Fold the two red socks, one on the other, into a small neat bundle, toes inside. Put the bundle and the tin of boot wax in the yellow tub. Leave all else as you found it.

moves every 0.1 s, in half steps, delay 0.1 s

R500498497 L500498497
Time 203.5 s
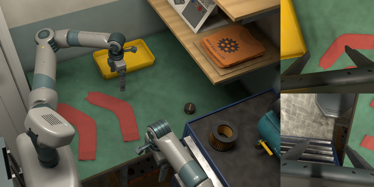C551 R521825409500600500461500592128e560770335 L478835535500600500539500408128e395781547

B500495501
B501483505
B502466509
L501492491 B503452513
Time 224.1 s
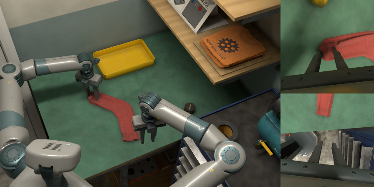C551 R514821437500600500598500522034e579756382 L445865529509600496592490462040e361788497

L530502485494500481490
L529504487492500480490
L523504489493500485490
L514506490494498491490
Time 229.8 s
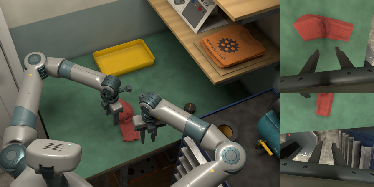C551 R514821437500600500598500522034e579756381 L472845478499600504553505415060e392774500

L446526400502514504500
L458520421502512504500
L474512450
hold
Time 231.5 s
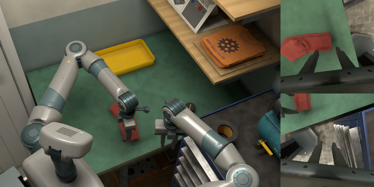C551 R537821429500600500600500497034e585756360 L493850465498600507521507402063e433775520

hold
hold
hold
hold
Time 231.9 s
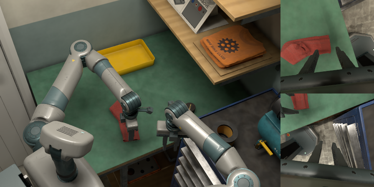C551 R538820428500600500600500495034e585756357 L494850465498600507519507402063e438775522

L504516501
R498498499 L508530503
L508548503
L509556504
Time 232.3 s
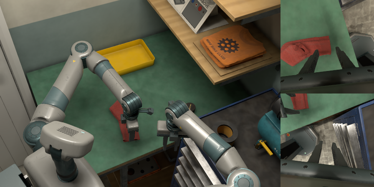C551 R538821428500600500600500495034e585756357 L495853465498600507519507402063e439777522

L506558502
L502552501
L498542499
L497532500
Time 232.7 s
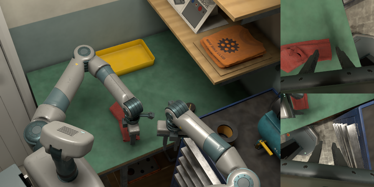C551 R538821428500600500600500495034e585756357 L496862466498600507519507402063e440783522

L497520505
L498508513503500500484
L495506521507500500500
L494504525512500501472
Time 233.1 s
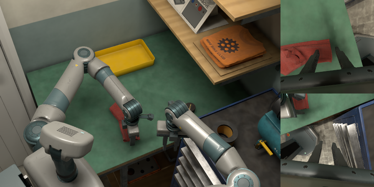C551 R538820428500600500600500495034e585756357 L496865467499600507519507402048e439786522

L495504528518500503500
L493504527521500505490
L493506530524500505490
L493506530519500504490
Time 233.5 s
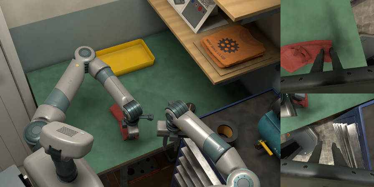C551 R538821428500600500600500495034e585756357 L495865470497599514518515403023e440785522

L494506525515500503490
L496506517509498501494
L496506512507498500493
L497508508504498501495
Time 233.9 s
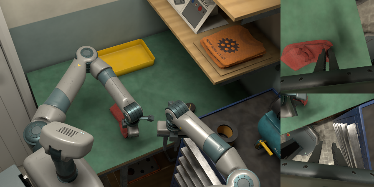C551 R538821428500600500600500495034e585756357 L495865473496598521519521404008e443784521

L497506505
hold
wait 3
L492492514494500498500
L490478525485498497500
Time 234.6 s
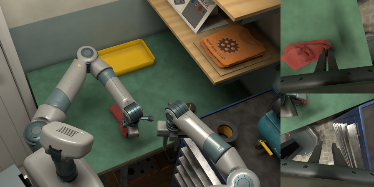C551 R538821428500600500600500495034e585756357 L495865473496598521519522404007e443784521

L485456538475496494500
L482438546469494492500e381474526
L479428556473492493500e382474521
L477424567480490493500e389472514
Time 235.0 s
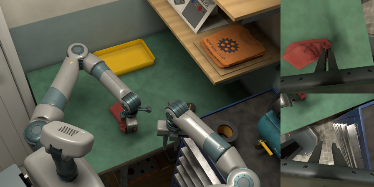C551 R538821428500600500600500495034e585756357 L493860478498599510521510403007e430782525

L474430577490486497500
L471440585496484499500
L469458591498482499500
L467478594500482500500
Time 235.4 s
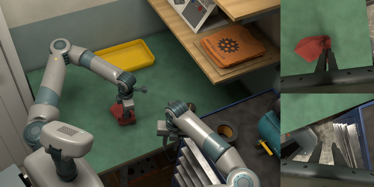C551 R538821428500600500600500495034e585756357 L489848490500600501528501404007e413778526

L468500593500482500500
L470516587502484501500
L475532573502486501500
L480542559502490501500
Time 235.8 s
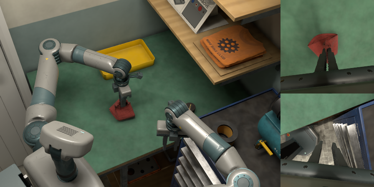C551 R538821428500600500600500495034e585756357 L484847506500600500537500407007e402779526

L483540544502492501500e483518500
L488532531e490510500
L493520517
L497510508501498498500
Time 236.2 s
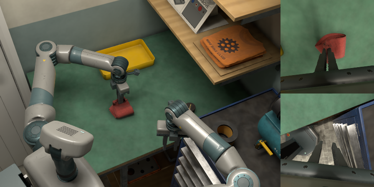C551 R538821428500600500600500495034e585756357 L481853514499600500542500409007e397782526

hold
hold
hold
hold
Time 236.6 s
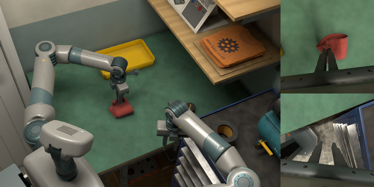C551 R538821428500600500600500495034e585755357 L481855516500600501542500409007e397782526

hold
L501496496
hold
L503496495
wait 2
L500498497
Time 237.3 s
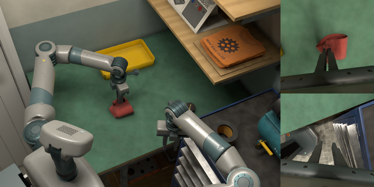C551 R538821428500600500600500495034e585755357 L481855515500600501542501409007e397782526

hold
L498498499500500500505
L496494502
L494492508500500500517
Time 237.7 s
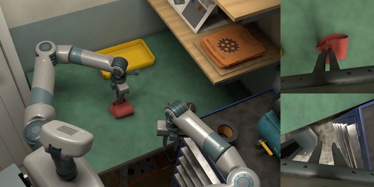C551 R538821428500600500600500495034e585755357 L481855515500600501542500409012e397782526

L491488513
L488484521500500500504
L483480530
L480472538500500500516
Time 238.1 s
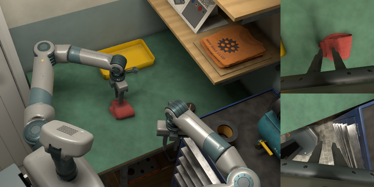C551 R538821428500600500600500495034e585755357 L480853518500600500542500409033e395782526

L482454536
L487436525500496500520
L496428502500478500500
L504434481500456500514
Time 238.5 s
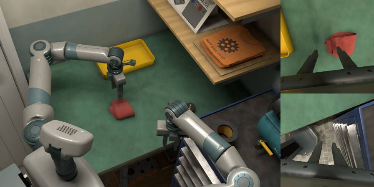C551 R538821428500600500600500495034e585755357 L477846524500600500543500410069e392780526

L510456463500434500500e518472498
L514476453500420500513
L514494449499410502500
L516500447499408502513
